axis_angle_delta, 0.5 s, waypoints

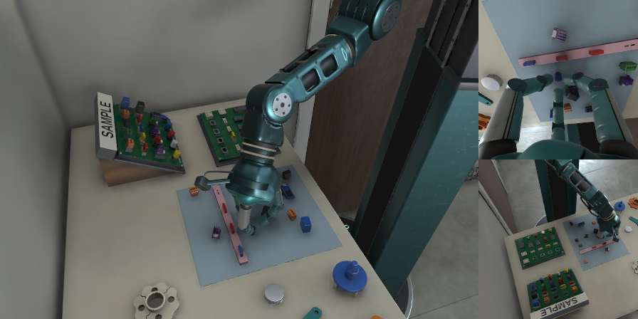R 278 236 801, 0 0 -100, -31 -95 0, 21, tips 0 -19 152, 16 9 152, -16 9 152. Base. Camera 275 686 1370, 5 -74 -67, -100 -6 0

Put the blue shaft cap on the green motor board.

position: 0.0 0.0 -2.3; rotation: -0.01 -1.00 -0.05 0.1; gripper: 2.1; thumb: 0.0 0.0 0.0; index: -0.1 -0.1 0.1; middle: 0.0 0.0 0.0
base: 0.0 0.0 0.0
